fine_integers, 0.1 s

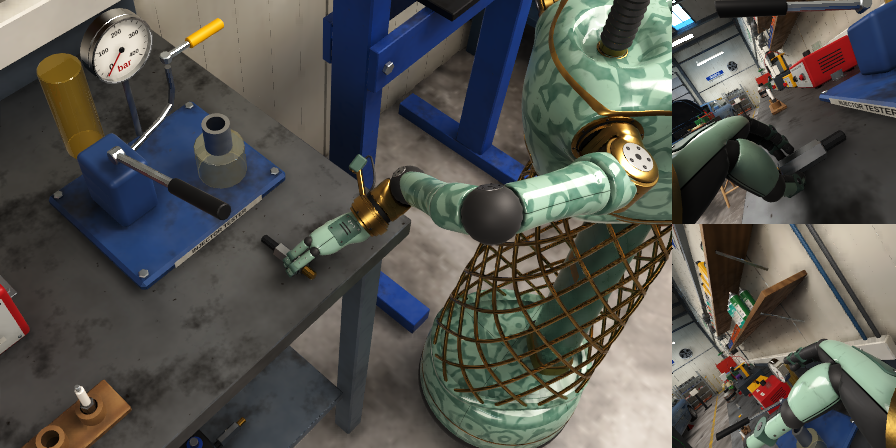R 428 -145 367, 29 95 -8, 96 -28 9, 81, tips 13 -10 103, 18 89 104, 3 90 105. L 496 190 16, 51 -1 -86, -64 -68 -36, 25, tips 15 -23 103, 20 -61 105, 5 -61 105. Camera 490 827 1011, -4 -58 -82, -100 4 2
42841,-14514,36728,-14555,-11872,-14360,8060,1259,-1032,10331,1784,8896,10429,337,8961,10529,49640,18988,1605,-26122,11480,-7187,2486,1469,-2310,10298,1975,-6057,10545,520,-6054,10500

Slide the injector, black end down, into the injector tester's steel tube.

43073,-14407,36658,-14596,-11862,-14323,8060,1258,-1031,10331,1785,8896,10429,337,8961,10529,49902,19169,792,-26142,11465,-7106,2174,1271,-2144,10438,1975,-5556,10544,520,-5558,10499
